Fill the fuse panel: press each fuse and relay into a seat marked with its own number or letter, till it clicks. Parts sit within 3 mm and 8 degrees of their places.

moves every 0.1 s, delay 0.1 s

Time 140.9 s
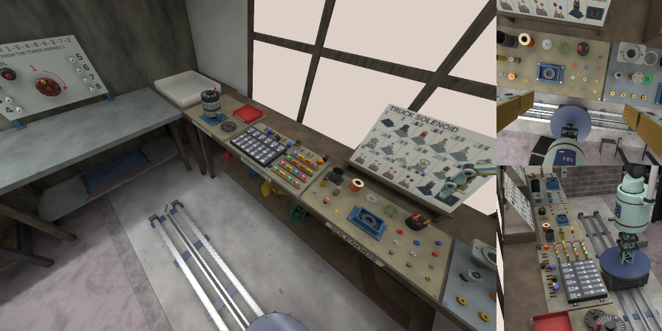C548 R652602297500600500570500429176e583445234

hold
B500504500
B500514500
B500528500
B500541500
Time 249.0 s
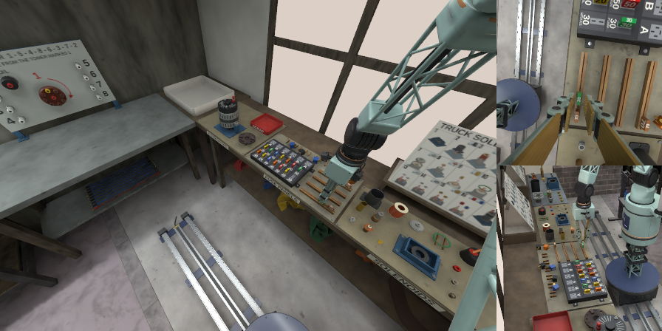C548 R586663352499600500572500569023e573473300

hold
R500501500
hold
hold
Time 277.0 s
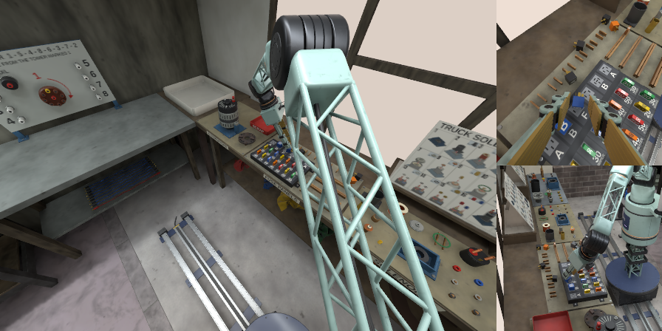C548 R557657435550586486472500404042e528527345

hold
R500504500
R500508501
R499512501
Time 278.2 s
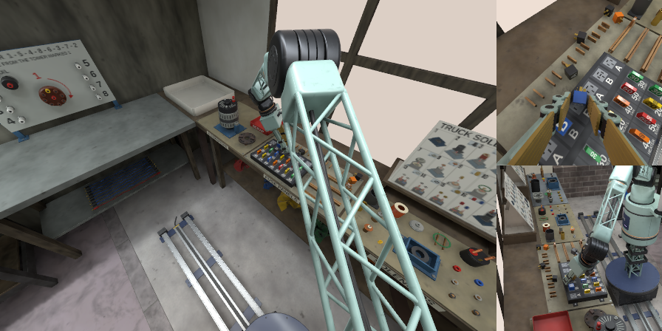C548 R557666436549586485472500404028e528532348

hold
hold
hold
R500495500
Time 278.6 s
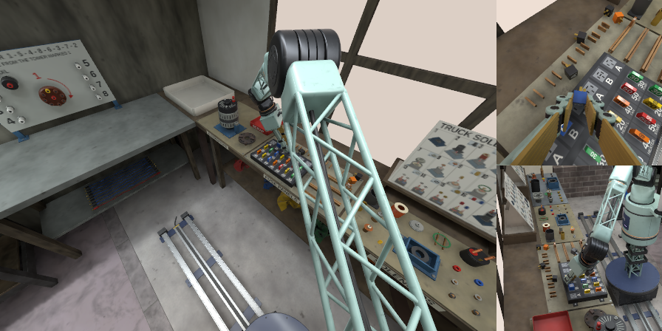C548 R557666436549586485472500404026e528532348

R501489499501500501500
R504483496504502507500
R508481493508504513500
R512484489512506521500
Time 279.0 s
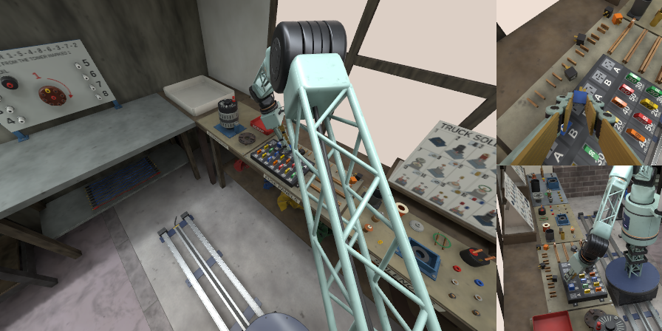C548 R557662435547587487471501404026e530526346

R513490488514507526500
R514494487514507527500
R513497488513507526500
R512498489512507524500
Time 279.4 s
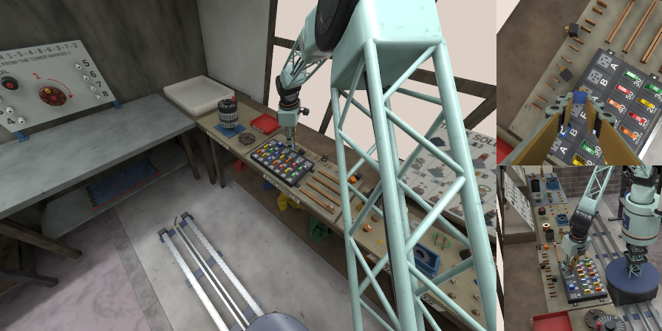C548 R563657430514599504460510409026e552501331

R512499491511506520500
R510500492509504517500
R509500492508504515500
R509501493508504515500
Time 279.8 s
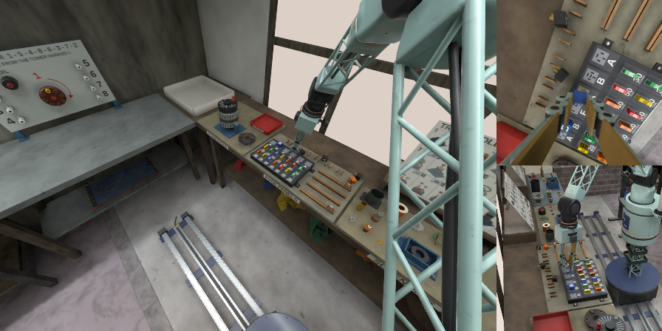C548 R567657426488597520450511414026e566494323

R508501493508504514500
R508501493508504514500
R507501493507504514500
R508502493508503514500
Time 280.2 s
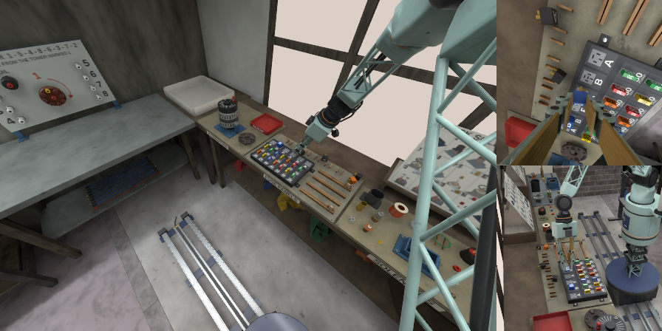C548 R570658423474592530444511418026e575492320

R508502493508503515500
R508502492509504515500
R509502491510505517500
R509504491511505519500
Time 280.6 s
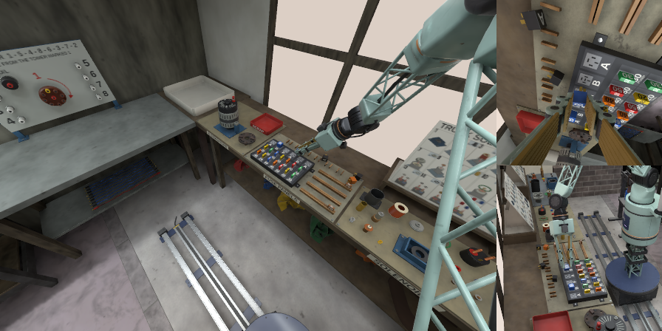C548 R573658420459581542437508422026e586494319

R510505491512505520500
R509506491512505520500
R508507492510504516500
R505508496506502510500
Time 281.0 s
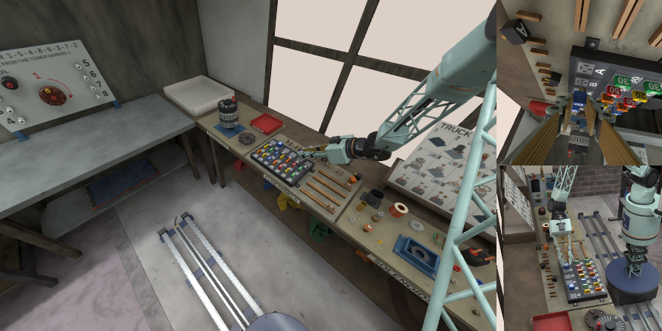C548 R577660415443557559429502430026e605506321

R502506499
R500504500500500501500
R500501500
hold
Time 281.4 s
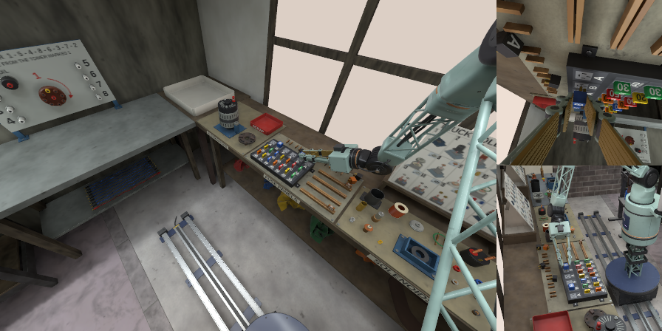C548 R578662415440551561428500430026e608510322

hold
R500501500
R500502500
R499505500
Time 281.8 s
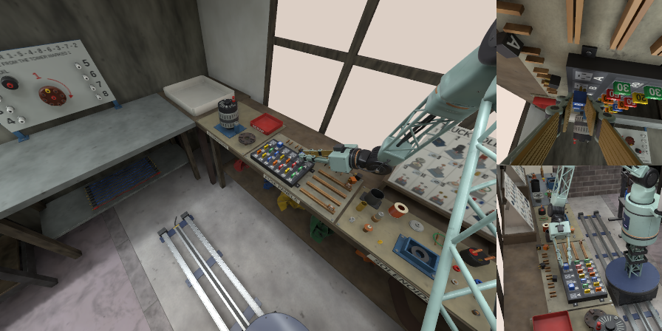C548 R578663415441552561428500430026e608510322

R499507500
R500509500
R500509500
R500512500
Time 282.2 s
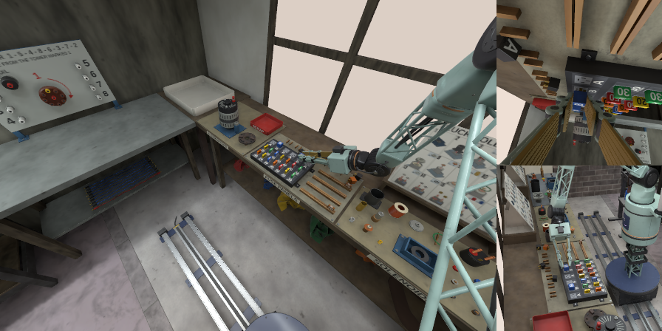C548 R578665415440551562428500430026e609511324

R500513500
R500514500
R500514500
hold
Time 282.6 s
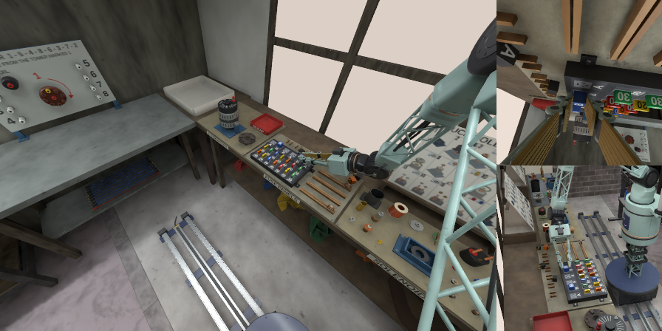C548 R578667415440550562428500430026e610514325

hold
R499506500
R499501500499500498515
R499499500
R500499500499500499500
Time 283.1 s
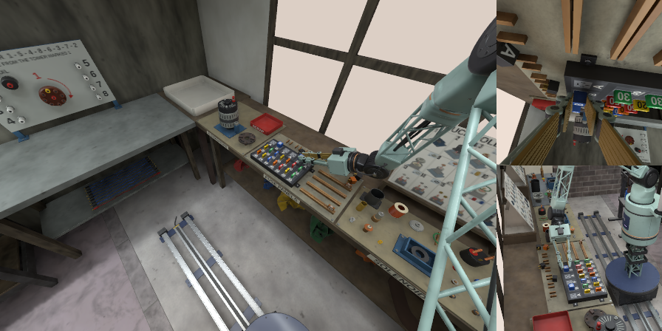C548 R578666415440550562428500430026e610514325

hold
hold
hold
hold
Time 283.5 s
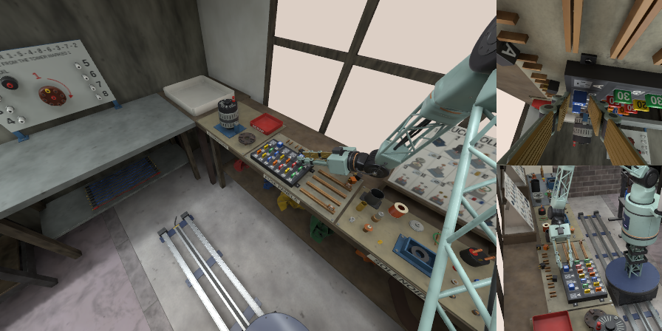C548 R578666415440551562428500430042e609513324

R500495500
R500490500
R500485500
R501484500500499499495
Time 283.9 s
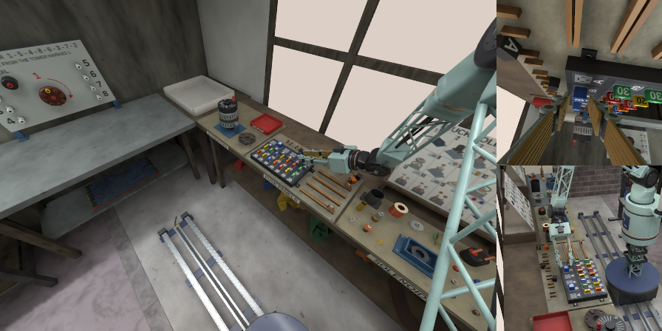C548 R578663415440551562428500430042e609511323

R504487501500494496500
R509492503501489493500
R515497505502482488500
R519498505503476484500
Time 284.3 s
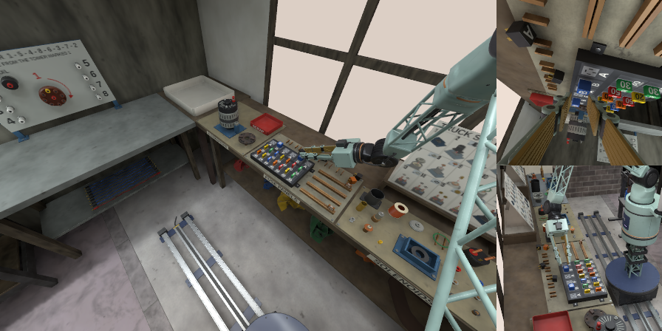C548 R580659416438555555437506423037e608507320

R521498506503472482500
R522498507503471480500
R521498507503471479500
R521497506504471479500
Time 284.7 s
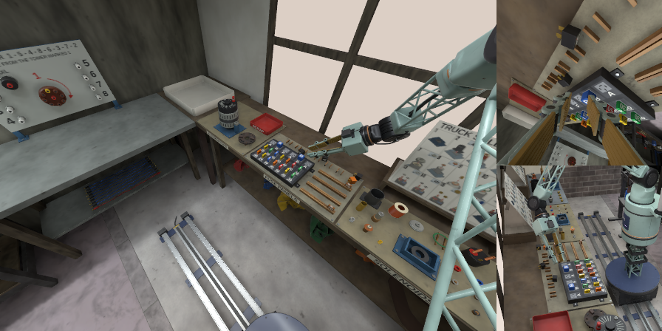C548 R591657419438573529484524404037e608509322

R520498507504471479500
R519498506503471479500
R518498506503471478500
R518499506504471478500
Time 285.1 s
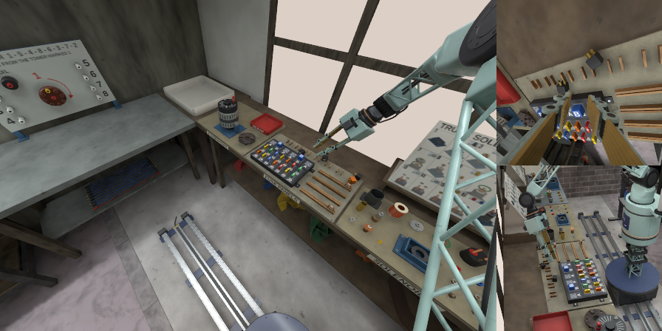C548 R599657421451586511527527408037e604511325

R516499505504470479500
R516502504503470478500
R516508504503471478500
R515512503503473480500
